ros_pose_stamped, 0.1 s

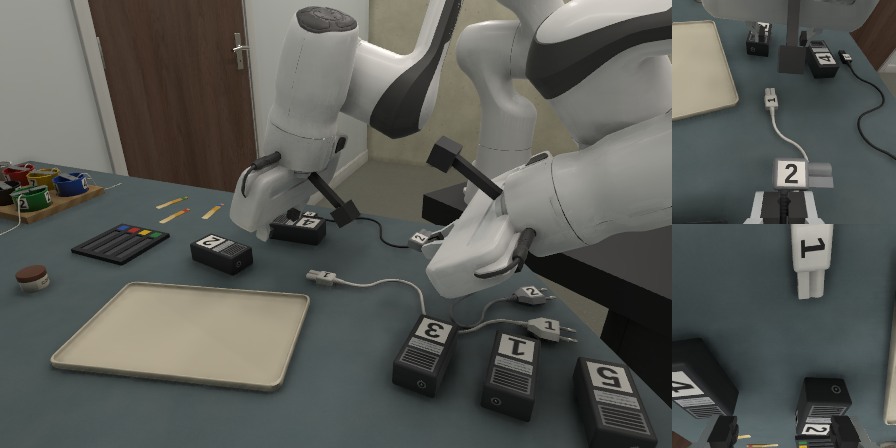R 641 -306 72, 14 -27 -95, 89 45 0, 58. L 543 -91 98, 29 -78 -56, -90 -42 12, 5. Camera 889 221 341, -49 -75 -43, -83 55 -2
right_pose: {position: {x: 0.6409, y: -0.3057, z: 0.0717}, orientation: {x: 0.517, y: 0.842, z: -0.082, w: 0.133}}
right_gripper: {position: 0.0580}
left_pose: {position: {x: 0.5430, y: -0.0908, z: 0.0976}, orientation: {x: 0.758, y: -0.450, z: 0.366, w: 0.297}}
left_gripper: {position: 0.0049}

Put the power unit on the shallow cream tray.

right_pose: {position: {x: 0.6553, y: -0.3104, z: 0.0739}, orientation: {x: 0.524, y: 0.837, z: -0.083, w: 0.132}}
left_gripper: {position: 0.0001}
